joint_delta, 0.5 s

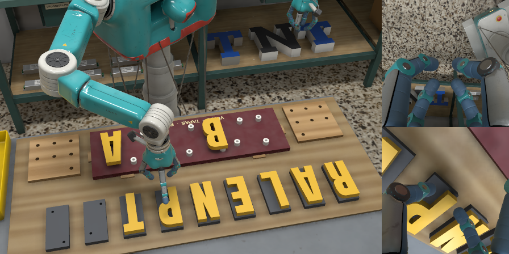R joints 70 69 -72 80 94 -83 -33, 517 -416 87, -2 1 -100, 53 85 0, 34, tips 0 -24 123, 95 0 110, 0 24 123, -93 0 112. L joints 76 75 -62 115 -81 93 -15, 412 301 187, 0 1 -100, 30 -95 -1, 26, tips 0 20 123, 20 0 123, 0 -20 123, -19 0 123. Torso joints 468. Base. Camera 1155 -894 1115, -50 47 -73, 68 73 0

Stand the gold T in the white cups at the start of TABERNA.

R470512520325503500310501t500500500i502500498m500501500r497500497 L500500500500500500500501t500500500i500500500m500500500r501500500 B500500500
